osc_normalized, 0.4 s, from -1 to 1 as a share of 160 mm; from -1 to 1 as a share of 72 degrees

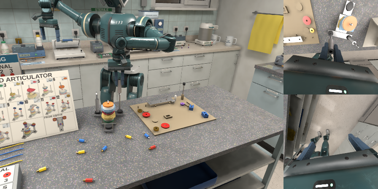R 375 -300 341, 0 0 -100, 0 -100 0, 110. L 517 278 197, 0 0 -100, 52 -86 0, 18. Base. Camera 1385 765 600, -84 -35 -43, -40 92 3

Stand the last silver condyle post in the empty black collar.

[0.000, 0.000, 0.000, 0.000, 0.000, 0.000, -1.00, 0.000, 0.000, -0.057, 0.000, 0.000, 0.000, 1.00, 0.000, 0.000, 0.000]
